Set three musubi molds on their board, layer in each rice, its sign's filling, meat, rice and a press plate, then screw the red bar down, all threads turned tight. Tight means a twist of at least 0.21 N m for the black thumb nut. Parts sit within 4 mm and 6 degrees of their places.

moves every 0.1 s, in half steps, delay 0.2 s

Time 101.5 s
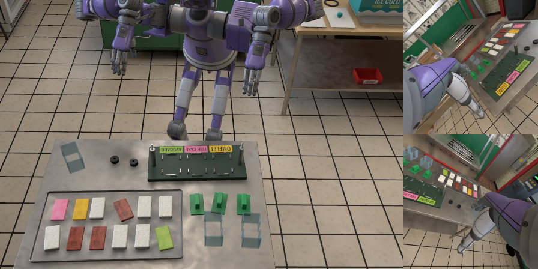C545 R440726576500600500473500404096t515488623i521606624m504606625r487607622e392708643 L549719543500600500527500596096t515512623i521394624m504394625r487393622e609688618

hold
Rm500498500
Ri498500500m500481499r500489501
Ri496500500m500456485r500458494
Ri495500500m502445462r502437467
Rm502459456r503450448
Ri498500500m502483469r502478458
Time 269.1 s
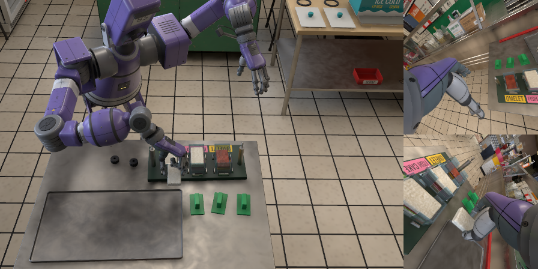C545 R486769482501593463600501504026t516518624i515574625m507544568r490541560e392737494 L548719542500600500450500587096t515512623i521394624m504394625r487393622e537688637

R589492564
R589490564
R589492564
R586492562
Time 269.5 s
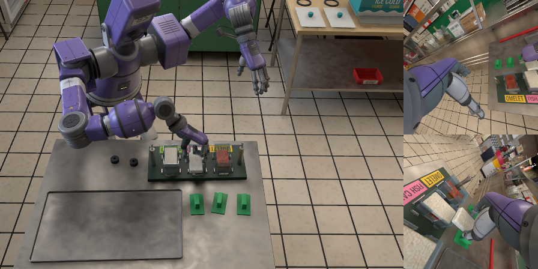C545 R507767496501593463600500504026t516518624i515574625m507544568r490541560e411735496 L548719542500600500450500587096t515512623i521394624m504394625r487393622e537688637

R577500557e579488539
R566508548
R540518528
R514524512
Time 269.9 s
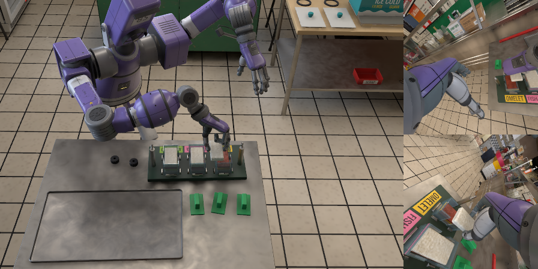C545 R524766509501593463600501504026t516518624i515574625m507544568r490541560e429733504 L548719542500600500450500587096t515512623i521394624m504394625r487393622e537688637

R502518501
hold
hold
hold
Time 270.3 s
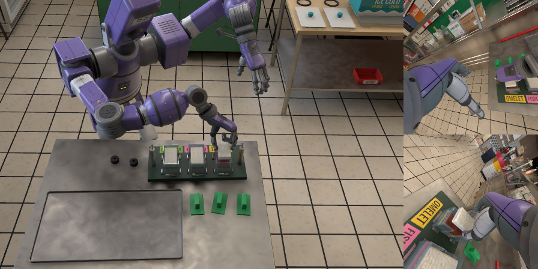C545 R529770513501593463600500504026t516518624i515574625m507544568r490541560e434734507 L548719542500600500450500587096t515512623i521394624m504394625r487393622e537688637

hold
R497508501500498500500
R496518503
R497530501
R500536500
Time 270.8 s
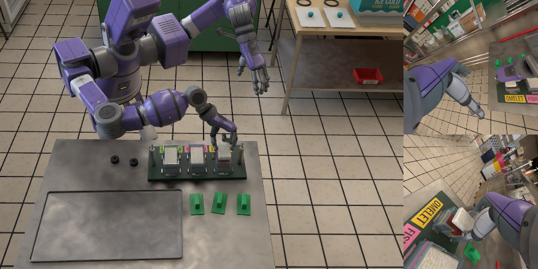C545 R529770513502593463600500505026t516518624i515574625m507544568r490541560e434735506 L548719542500600500450500587096t515512623i521394624m504394625r487393622e537688637

R500534500
R500528500t500504500i500496500
R500512500t500501500i500499500
Rt500499500i500501500
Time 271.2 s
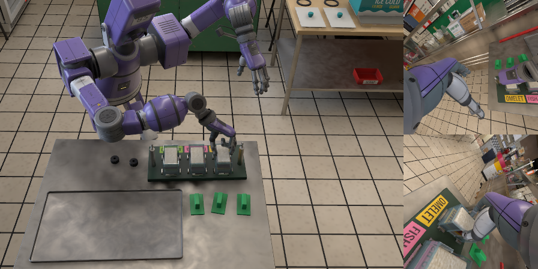C545 R529776513502593463600500505026t516518624i515574625m507544568r490541560e433739506 L548719542500600500450500587096t515512623i521394624m504394625r487393622e537688637

Rt500499500i500501500
Rt500498500i500502500
Rt500497500i500502500
Rt500496500i500503500
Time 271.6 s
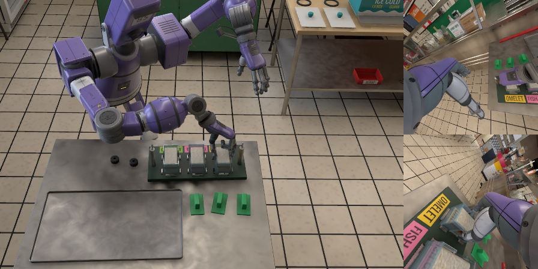C545 R529779513502593463600500505029t515516624i515576626m507544568r490541560e433740506 L548719542500600500450500587096t515512623i521394624m504394625r487393622e537688637

Rt500498500i500504500m500500503r500499502
Rt500499500m500500504r500499504
Rm500500505r500499505
hold
Rm500500502r500500502
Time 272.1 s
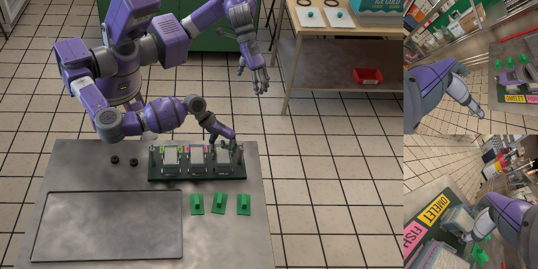C545 R529779513502593463600500505034t515513624i515580626m507544570r490541562e433740506 L548719542500600500450500587096t515512623i521394624m504394625r487393622e537688637

Rm500500501r500500501
R500498500
Rm500500501r500500501
hold
hold
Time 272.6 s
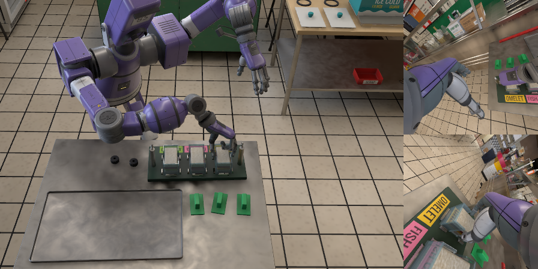C545 R529778513502593463600500505034t515513624i515580625m507544573r490540565e433740506 L548719542500600500450500587096t515512623i521394624m504394625r487393622e537688637

R500488500
R500472500t500503500i500497500
R500444496502500501500t500509500i500492500e501464498
R500428482502502501500t500512500i500488500e501454498
R496434449504506500500t500511500i500489500
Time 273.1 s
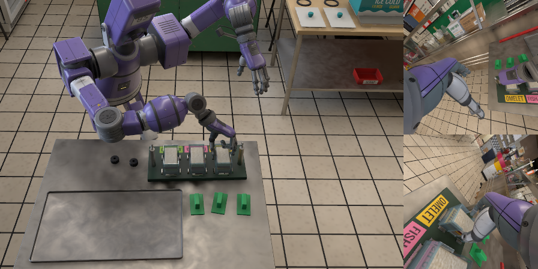C545 R529776513502593463600500505034t515513624i515580626m507544574r490540566e433738506 L548719542500600500450500587096t515512623i521394624m504394625r487393622e537688637

R493464419506512501500t500503500i500494500
R492498398507516499500t500503500i500496500
R492526394507518499500t500499500
R491542391509518500500t500504499i500494499m500500498r500500498
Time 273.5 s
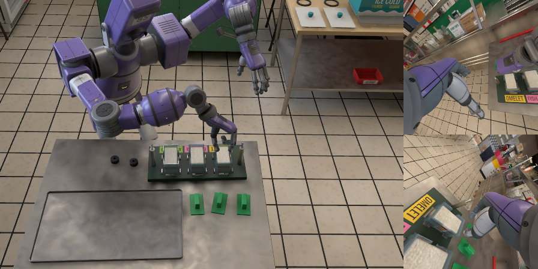C545 R528764504500594466600500501016t515525624i515567626m507544574r490540566e432732505 L548719542500600500450500587096t515512623i521394624m504394625r487393622e537688637

R492542394507516499500t500502500i500500499m499500500r501500500
R492544407505514498500t500502499i500498499
R492548420505512498500t500501500i500503500m500500501r500500501
R498542454503508499500
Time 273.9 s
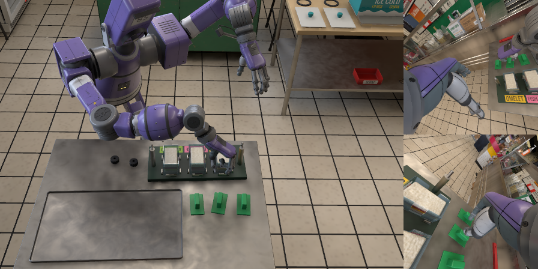C545 R527769485497596471600501490012t515526624i515564625m507544573r490540565e431735505 L548719542500600500450500587096t515512623i521394624m504394625r487393622e537688637

R500532482
R502518496
R498508499
hold
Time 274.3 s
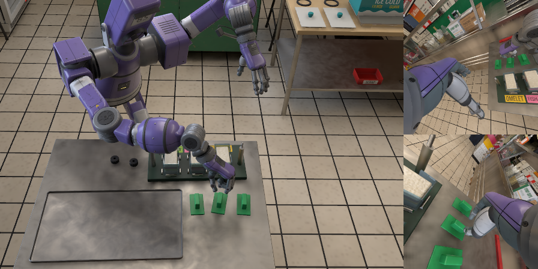C545 R526779472495597475599500483012t516528624i515566625m506544574r490540566e433739506 L548719542500600500450500587096t515512623i521394624m504394625r487393622e537688637

hold
hold
R500508500e496496498
R500518500t499501500i499499500
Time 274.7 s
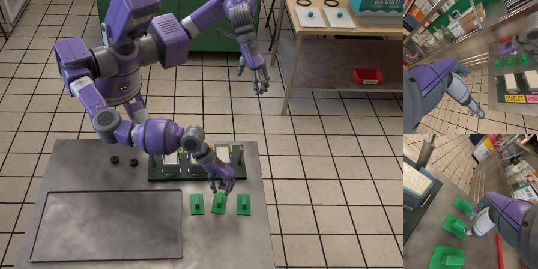C545 R526780472495597474599500483012t516528624i515566625m506544574r490540566e433740506 L548719542500600500450500587096t515512623i521394624m504394625r487393622e537688637

R498530499t500504500i500497500
R498538499
R500536500i500496500
R502526501t500503500
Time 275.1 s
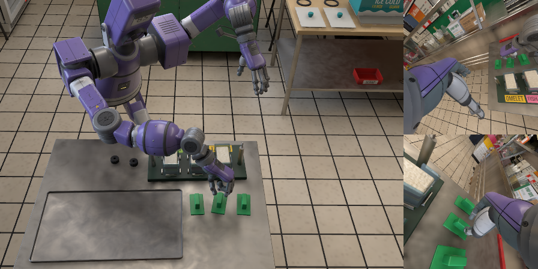C545 R525783472495597474599500483010t515529624i515565625m506544574r490540566e432740506 L548719542500600500450500587096t515512623i521394624m504394625r487393622e537688637

R500512500i500497500
Rt499503500i500496500
Rt499500500i500499500
R500502500t500504498i501495498m500500499r500500499
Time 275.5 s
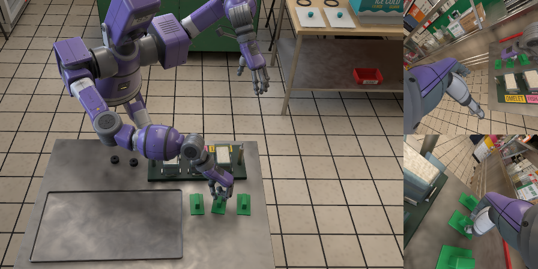C545 R525789472495597475599500483006t516532624i515562625m507544574r490540566e432743506 L548719542500600500450500587096t515512623i521394624m504394625r487393622e537688637

Rt501509497i501491497m500500497r500500497
Rt501510497i501490497
R500498500m500500497r500500497
R500496500m500500497r500500497
